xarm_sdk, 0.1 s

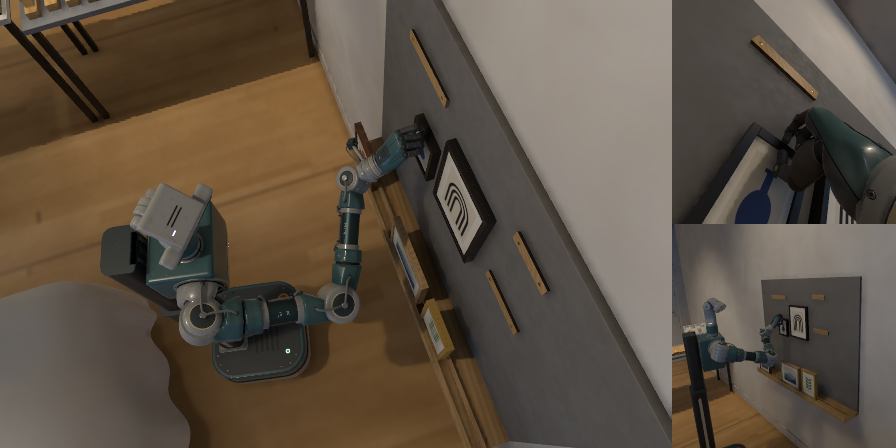R 663 205 1250, 98 16 -8, 8 4 100, 3, tips 18 33 106, 19 58 108, 6 45 63, -10 43 56, -22 42 51. Base. Camera 422 -443 2326, -1 38 -92, 99 -12 -7
arm.set_servo_cartesian([663.5, 205.0, 1250.1, 94.6, 1.4, 99.2])
arm.set_gripper_position(27)
arm.move_thumb(17.9, 33.5, 106.1)
arm.move_index(19.4, 58.2, 107.8)
arm.move_middle(6.4, 44.9, 63.0)
arm.move_ring(-9.9, 43.1, 55.7)
arm.move_little(-21.7, 42.2, 51.2)
base.move(0.0, 0.0, 0.0)

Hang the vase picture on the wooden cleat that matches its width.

arm.set_servo_cartesian([666.6, 205.3, 1239.7, 94.9, 1.4, 99.1])
arm.set_gripper_position(0)
arm.move_thumb(19.7, 42.5, 101.2)
arm.move_index(20.2, 49.2, 102.8)
arm.move_middle(6.4, 44.2, 62.7)
arm.move_ring(-10.0, 43.3, 55.3)
arm.move_little(-21.2, 41.8, 51.6)
base.move(0.2, 0.0, 0.0)
